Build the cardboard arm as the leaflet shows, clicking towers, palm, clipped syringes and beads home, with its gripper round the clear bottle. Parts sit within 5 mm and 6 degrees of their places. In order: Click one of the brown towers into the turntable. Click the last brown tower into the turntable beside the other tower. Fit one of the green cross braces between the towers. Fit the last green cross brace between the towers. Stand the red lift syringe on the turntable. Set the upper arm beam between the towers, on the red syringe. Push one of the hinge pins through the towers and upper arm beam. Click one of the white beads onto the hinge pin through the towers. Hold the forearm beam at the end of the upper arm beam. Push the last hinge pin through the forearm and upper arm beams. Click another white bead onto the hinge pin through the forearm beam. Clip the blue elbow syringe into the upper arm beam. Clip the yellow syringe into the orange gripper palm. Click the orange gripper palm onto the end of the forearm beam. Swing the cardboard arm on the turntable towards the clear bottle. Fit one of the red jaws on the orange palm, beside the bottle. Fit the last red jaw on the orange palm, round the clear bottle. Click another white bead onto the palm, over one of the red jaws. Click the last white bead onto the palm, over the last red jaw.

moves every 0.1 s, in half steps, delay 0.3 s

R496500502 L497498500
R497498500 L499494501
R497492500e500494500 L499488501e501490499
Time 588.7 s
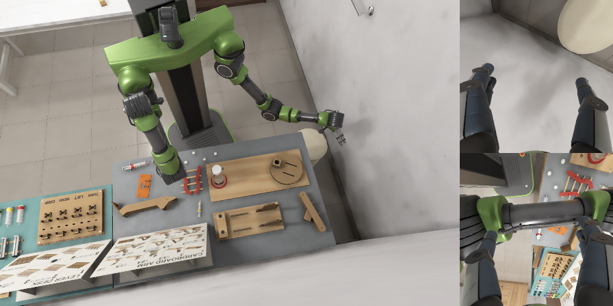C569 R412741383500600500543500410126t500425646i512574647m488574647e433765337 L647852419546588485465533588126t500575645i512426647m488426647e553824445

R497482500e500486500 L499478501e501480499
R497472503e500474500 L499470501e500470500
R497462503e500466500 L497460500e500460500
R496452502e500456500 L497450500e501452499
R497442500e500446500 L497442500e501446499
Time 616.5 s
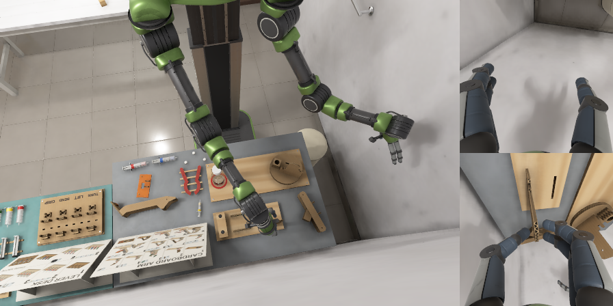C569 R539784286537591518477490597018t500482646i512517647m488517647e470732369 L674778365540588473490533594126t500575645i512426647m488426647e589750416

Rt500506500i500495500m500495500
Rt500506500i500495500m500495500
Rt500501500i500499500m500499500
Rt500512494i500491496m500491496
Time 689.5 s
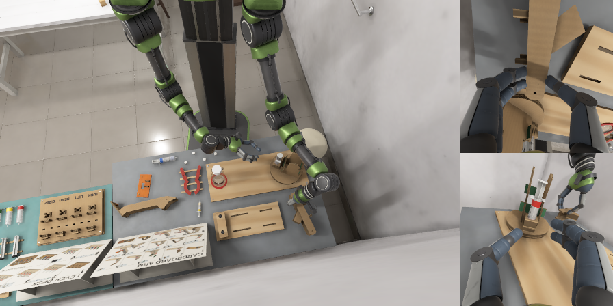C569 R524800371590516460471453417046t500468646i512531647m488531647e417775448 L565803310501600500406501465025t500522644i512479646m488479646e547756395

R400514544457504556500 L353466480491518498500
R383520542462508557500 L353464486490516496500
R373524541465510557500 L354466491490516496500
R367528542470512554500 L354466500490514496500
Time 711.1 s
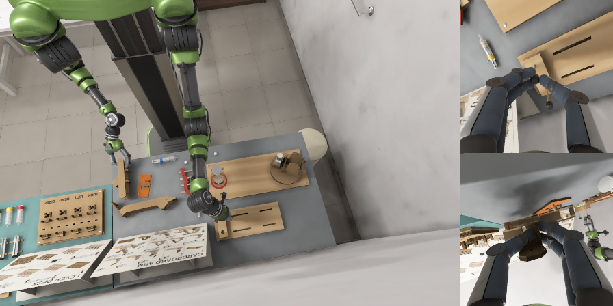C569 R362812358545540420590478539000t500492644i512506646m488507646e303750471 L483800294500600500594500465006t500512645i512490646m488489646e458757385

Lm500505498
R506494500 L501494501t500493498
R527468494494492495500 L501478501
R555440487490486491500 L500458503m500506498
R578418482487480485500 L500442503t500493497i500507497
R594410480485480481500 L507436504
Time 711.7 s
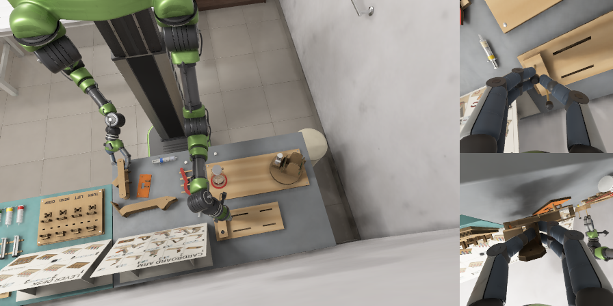C569 R363811358546539420589478540000t500492644i512506646m488507646e302751470 L483799294500600500594500465005t500512645i512490647m488489646e458757385

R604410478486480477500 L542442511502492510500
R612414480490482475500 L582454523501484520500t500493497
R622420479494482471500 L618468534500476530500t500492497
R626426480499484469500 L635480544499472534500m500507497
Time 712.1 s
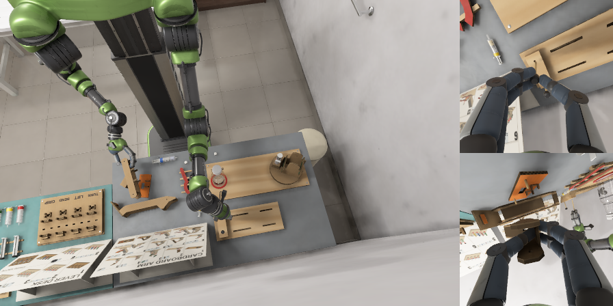C569 R376798354556530423583474550000t500492644i512507646m488507646e299752465 L484791294500600500594500465005t500512645i512490646m488489646e458756384

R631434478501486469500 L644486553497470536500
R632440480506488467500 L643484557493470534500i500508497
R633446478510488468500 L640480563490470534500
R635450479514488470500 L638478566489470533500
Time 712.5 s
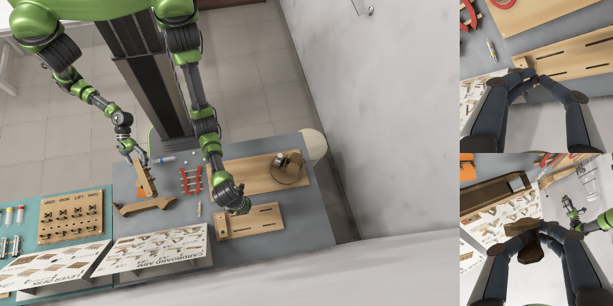C569 R399783350568515429570460559000t500492644i512507646m488507646e303761450 L505786301480598498596519481005t500512645i512490646m488489646e472753383

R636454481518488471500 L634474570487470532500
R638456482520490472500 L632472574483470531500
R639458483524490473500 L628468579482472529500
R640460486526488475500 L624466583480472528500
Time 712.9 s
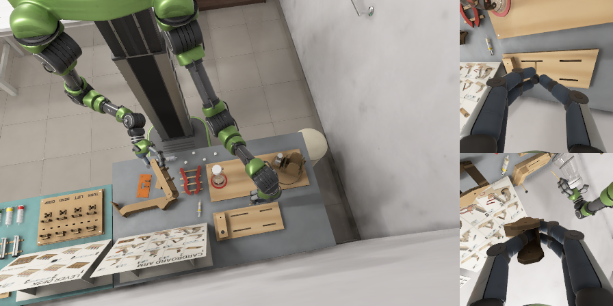C569 R422774346575507434558444560000t500492644i512507646m488507646e317770437 L529782311462592487593537496005t500512645i512490646m488489646e487750387

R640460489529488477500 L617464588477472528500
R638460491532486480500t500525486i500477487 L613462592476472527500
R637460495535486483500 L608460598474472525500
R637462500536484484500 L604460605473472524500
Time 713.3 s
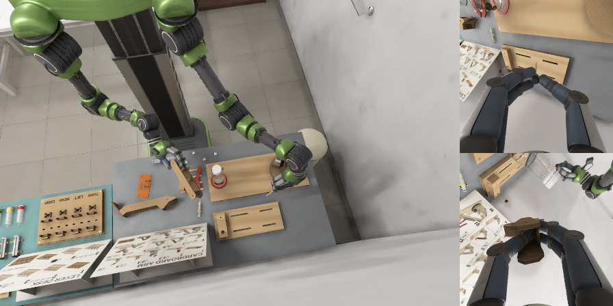C569 R447768344580505440545428553000t500492644i512507646m488507646e336775425 L550777324451582469585553506005t500512645i512490646m488489646e501748396

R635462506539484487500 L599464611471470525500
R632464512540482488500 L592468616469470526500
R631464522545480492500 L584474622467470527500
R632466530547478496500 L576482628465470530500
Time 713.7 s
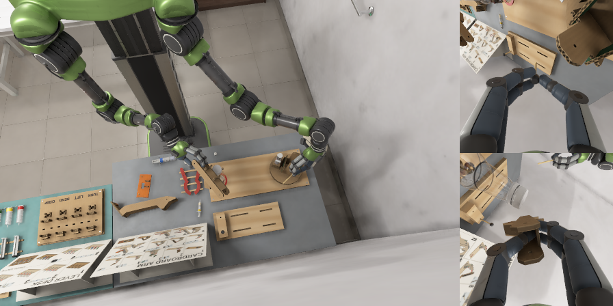C569 R471762343585508448533414540000t500492644i512507646m488506646e357774415 L569771341446567449574567510005t500512645i512490646m488489646e512745407

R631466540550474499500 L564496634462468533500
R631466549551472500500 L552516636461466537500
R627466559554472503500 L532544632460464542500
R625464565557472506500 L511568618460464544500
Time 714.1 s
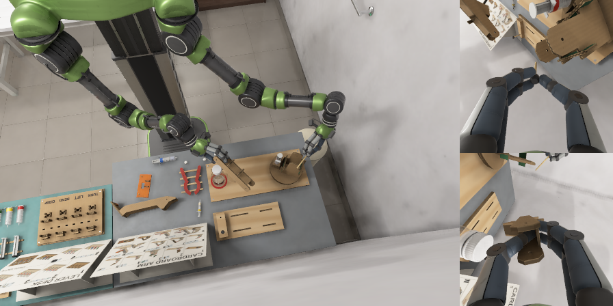C569 R494757348591518462526405518000t500492644i512507646m488506646e377767406 L583767361448545428560580507005t500512645i512490646m488489646e519745422

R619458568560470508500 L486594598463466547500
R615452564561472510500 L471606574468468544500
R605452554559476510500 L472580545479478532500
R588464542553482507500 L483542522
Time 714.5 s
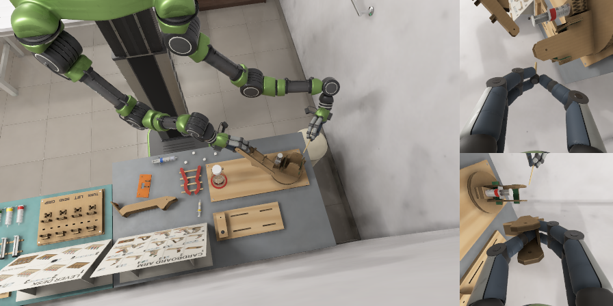C569 R517751359594529485528404491000t500492644i512507646m488506646e397755398 L586777381457513411537593497005t500512645i512490646m488489646e517749437

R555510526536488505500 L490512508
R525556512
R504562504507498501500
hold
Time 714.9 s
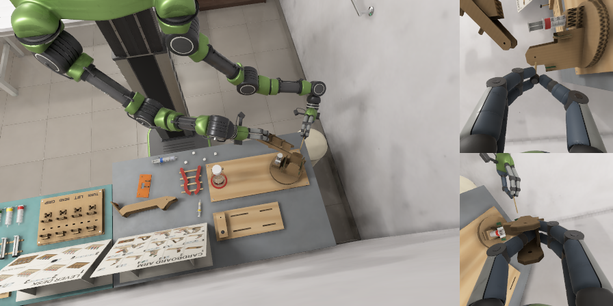C569 R533746367594535506535412467000t500492644i512507646m488506646e411738391 L584787387465499406524597490005t500512645i512490646m488489646e514752440

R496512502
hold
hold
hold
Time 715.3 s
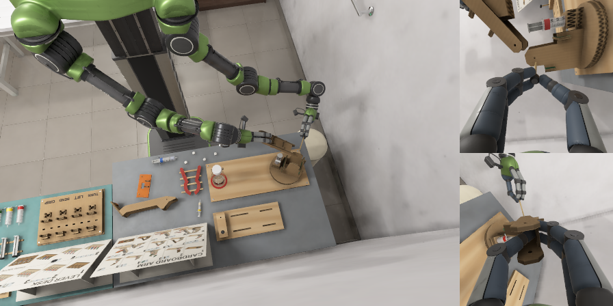C569 R534754368593535508536414464000t500492644i512506646m488506646e411739391 L583787387465499406524597491005t500512645i512490646m488489646e513752441

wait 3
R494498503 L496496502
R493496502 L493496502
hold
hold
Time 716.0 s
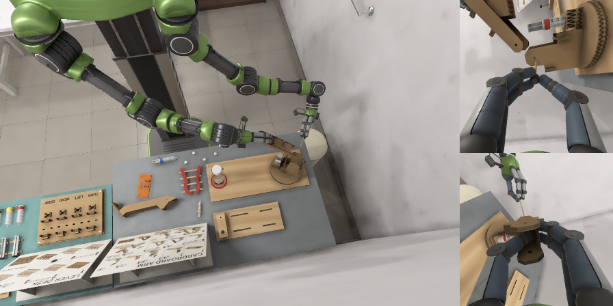C569 R534754367593535508536414464000t500492644i512507646m488506646e411739391 L583787387465500406524597491005t500512645i512490646m488489646e513752440

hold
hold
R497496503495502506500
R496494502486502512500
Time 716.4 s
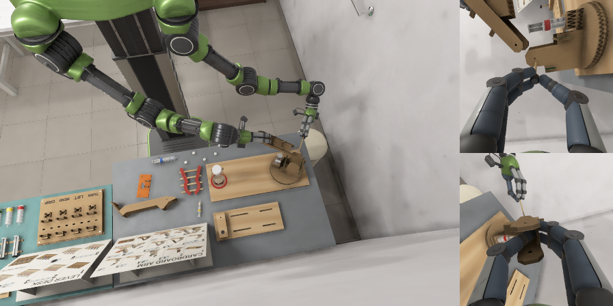C569 R534754367593535508536414464000t500492644i512507646m488506646e411739391 L583787387465500406524597491005t500512645i512490646m488489646e513753440

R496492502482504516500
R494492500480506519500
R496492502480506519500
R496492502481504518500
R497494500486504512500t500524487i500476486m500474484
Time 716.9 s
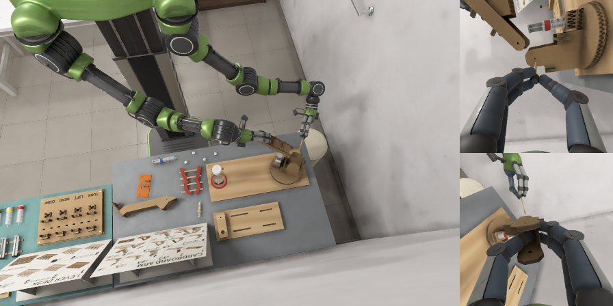C569 R533754367591541505540414469000t500492644i512506646m488506646e412738392 L583787387465500406524597491005t500512645i512490646m488489646e513753440

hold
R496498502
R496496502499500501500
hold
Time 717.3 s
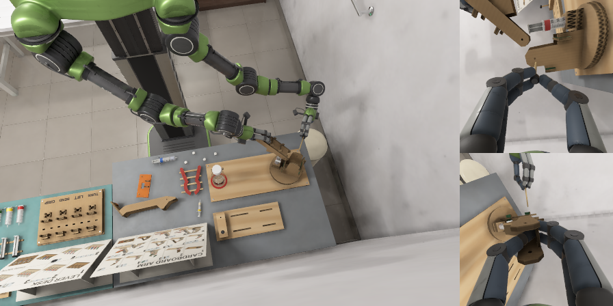C569 R533753367586550497548415477000t500492644i512506646m488506646e415735394 L583787387465500406524597491005t500512645i512490646m488489646e513753440

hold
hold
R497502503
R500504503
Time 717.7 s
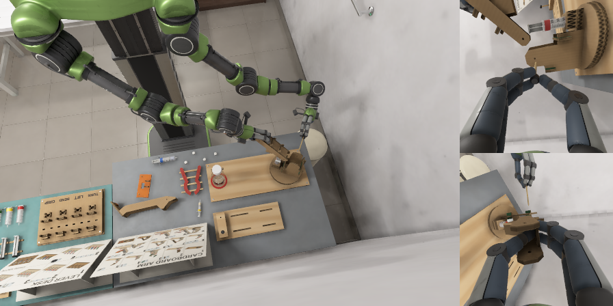C569 R533753367586551496549416478000t500492644i512506646m488506646e416735394 L583787387465500406524597491005t500512645i512490646m488489646e513753440

R513508498499500501500
R528510493
R538510488
R540514485
R538512485
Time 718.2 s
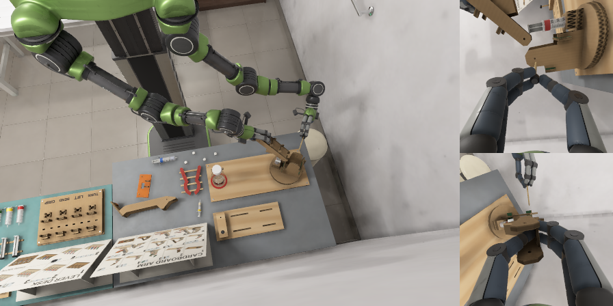C569 R534754367586551496549416478000t500492644i512506646m488506646e417732394 L583787387465500406524597491005t500512645i512490646m488489646e513753440

R535512486
R528510490
R521510492
hold
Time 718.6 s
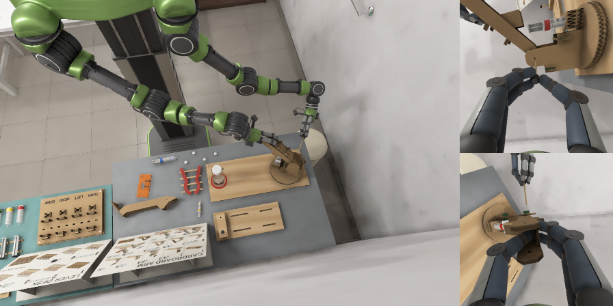C569 R542757364585552496550416478000t500492644i512506646m488506646e422722392 L583787387465500406524597491005t500512645i512490646m488489646e513753440

hold
hold
hold
hold
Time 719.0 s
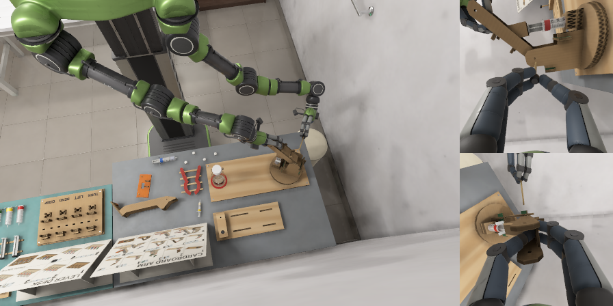C569 R546759362585552496550416478000t500492644i512506646m488506646e425716391 L583787387465500406524597491005t500512645i512490646m488489646e513753440

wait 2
L491498492497498500500
R494494503 L485498481496496502500
L480498474496496502500
L480496474496496502500
L484496482
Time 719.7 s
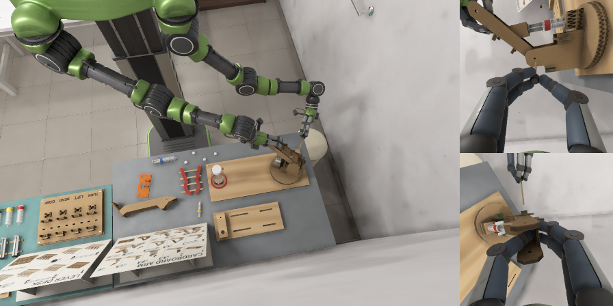C569 R546759362585552496550416478000t500492644i512506646m488506646e425716391 L582787386466499406524597490005t500512645i512490646m488489646e511754440

hold
hold
hold
hold
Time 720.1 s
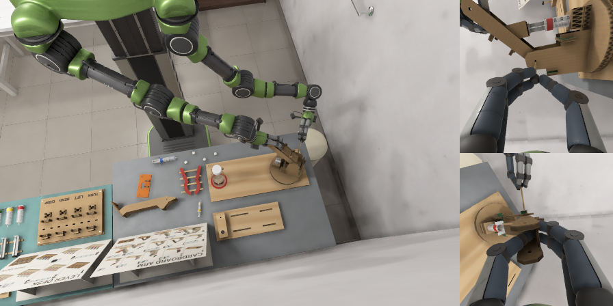C569 R546758362585552496550416478000t500492644i512506646m488506646e425716391 L580787382468497405523597489005t500512645i512490646m488489646e508757439

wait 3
L496498496
L494498492
L492498488
L492498488
hold
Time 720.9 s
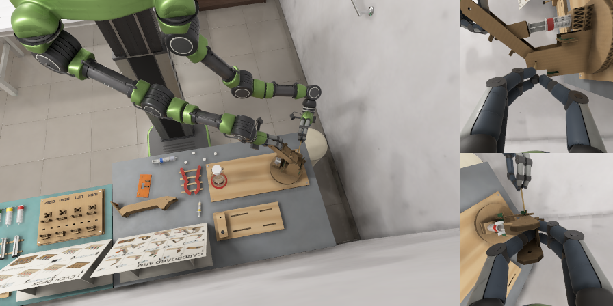C569 R546758362585552496550416478000t500492644i512506646m488506646e425716391 L580787382468497405523597489005t500512645i512490646m488489646e508757439

hold
hold
hold
hold
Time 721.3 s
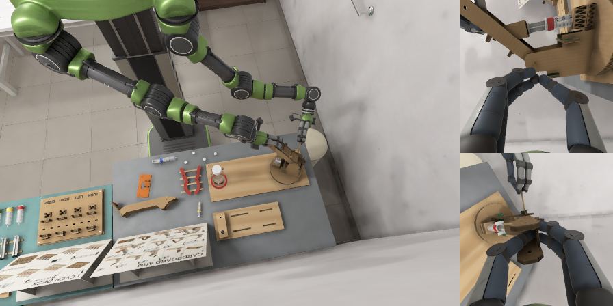C569 R546758362585552496550416478000t500492644i512506646m488506646e425716391 L579787379468497405523597489005t500512645i512490646m488489646e507757438

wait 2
L496496499
L494496495
L492496490
L492496490
Rt500524488i500476485
hold
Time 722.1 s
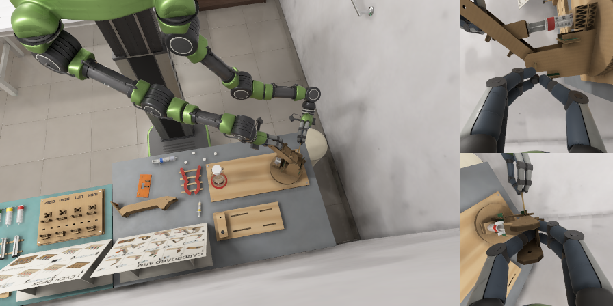C569 R546758362585552496550416478000t500492644i512506646m488506646e425716391 L579787379468497405523597489005t500512645i512490646m488489646e507757437

hold
hold
hold
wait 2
L494498495
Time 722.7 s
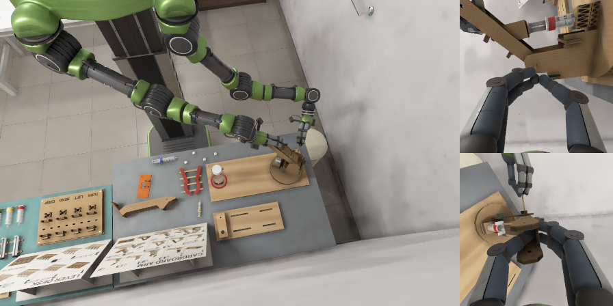C569 R546758362585552496550416478000t500492645i512506646m488506646e425716391 L578787377468497405523597489005t500512645i512490646m488489646e506758437

L492498488
L489496482
L488496481
L488498481
L489498482
L491496483
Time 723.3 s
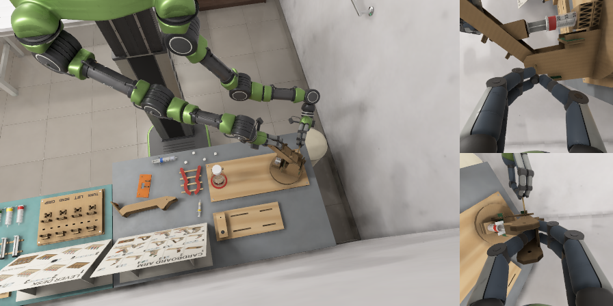C569 R546758362585552496550416478000t500492645i512506646m488506646e425716391 L577787375468497405523597489005t500512645i512490646m488489646e505758436

L494496486
hold
hold
L497498500
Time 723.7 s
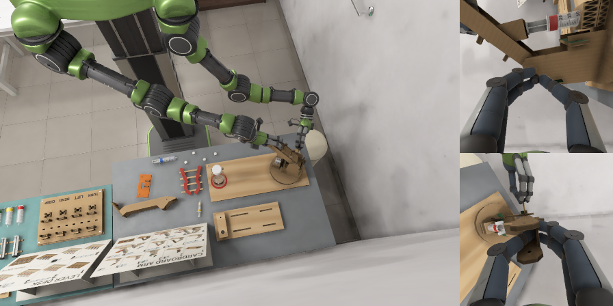C569 R546758362585552496550416478000t500492645i512506646m488506646e425716391 L576787372468497405523597489005t500512645i512490646m488490646e504759435

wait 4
L494498495
L492498488
R493496502 L491498483
L491498483
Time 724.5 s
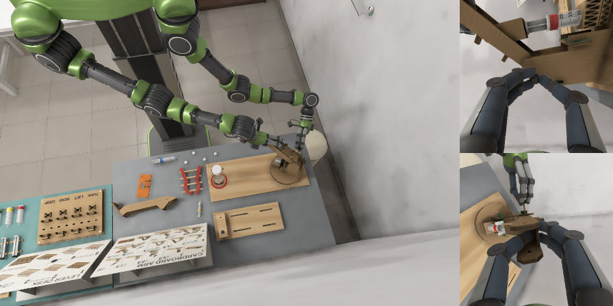C569 R546758362585552496550416478000t500492645i512506646m488506646e425716391 L576787371468497405523597489005t500512645i512490646m488490646e504759435

hold
L493496496
hold
hold
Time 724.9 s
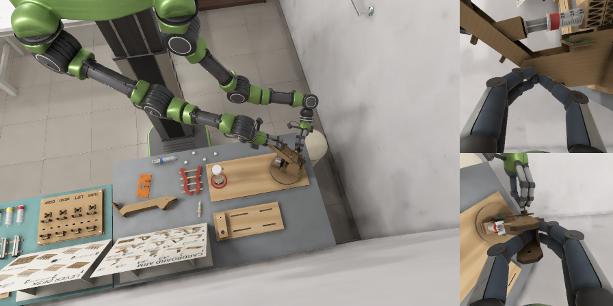C569 R545758362585552496550416478000t500492645i512506646m488506646e425717391 L575787368468497405523597489005t500512645i512490646m488490646e503760434

hold
L499498501
R497498503
hold
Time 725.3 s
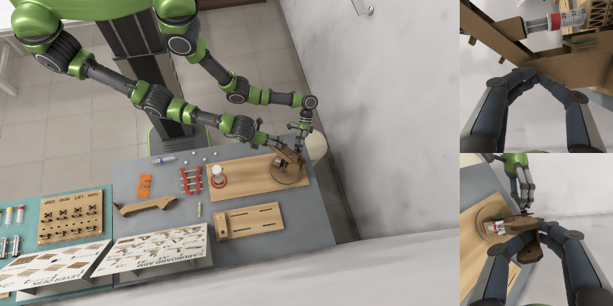C569 R545758362585552496550416478000t500492645i512506646m488506646e425717391 L574787368468497405523597489005t500512645i512490646m488490646e503760434

hold
hold
L496498499
L494498495
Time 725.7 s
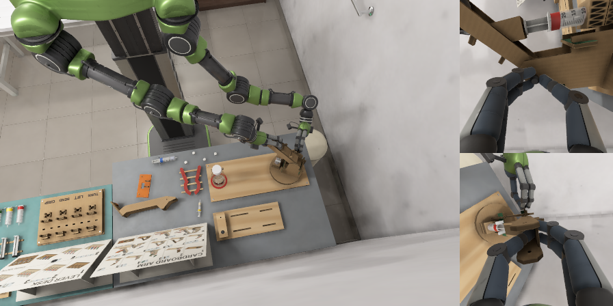C569 R546758362585552496550416478000t500492645i512506646m488506646e425716391 L575787368468497405523597489005t500512645i512490646m488490646e503760434

L492498490
L492498490
L494498492
hold
hold
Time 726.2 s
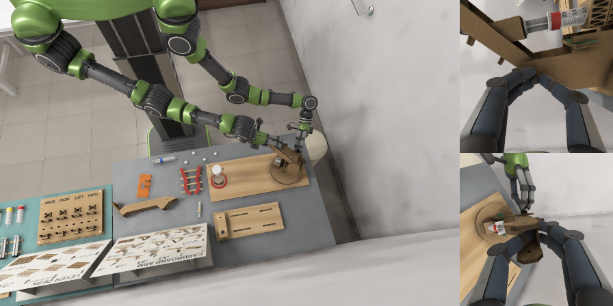C569 R546758362585552496550416478000t500492645i512506646m488506646e425716391 L574787367468497405523597489005t500512645i512490646m488489646e503760433

hold
hold
hold
hold
Lt500496499i500504498m500503499
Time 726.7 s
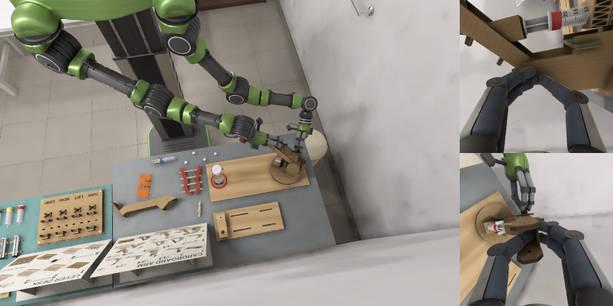C569 R546758362585552496550416478000t500492645i512506646m488506646e425716391 L574787366468497405523597489006t500512645i512489647m488489646e503760433

Lt500501500i500501500m500501500
Lt500502500i500499500m500499500
Lt500503500i500497500m500497500
Lt500504500i500496500m500496500
Lt500506500i500491500m500493500
Lt500505500i500491500m500493500
Lt500504500i500494500m500495500
Li500498500m500498500
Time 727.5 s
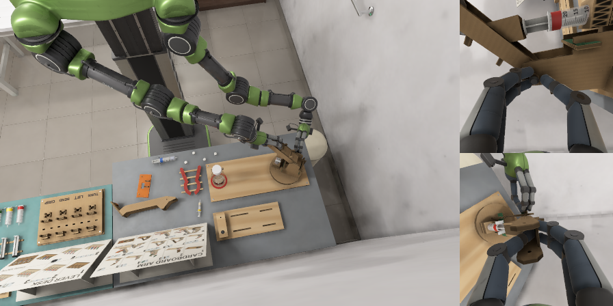C569 R546758362585552496550416478000t500492645i512506646m488506646e425716391 L574787366468497405523597489015t500517645i512485647m488484646e502760433

hold
hold
hold
L499496507
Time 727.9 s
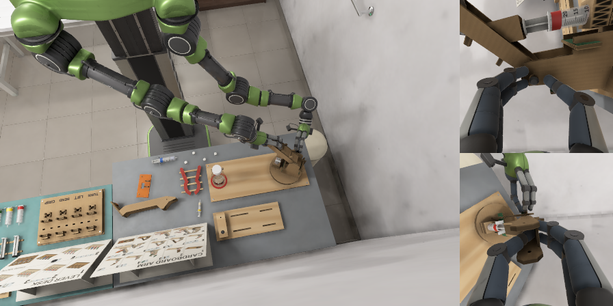C569 R546758362585552496550416478000t500492645i512506646m488506646e425716391 L574787366468497405523597489024t500521645i512479647m488480646e502760433

L504496520
L507492528
L506486529
L500476524
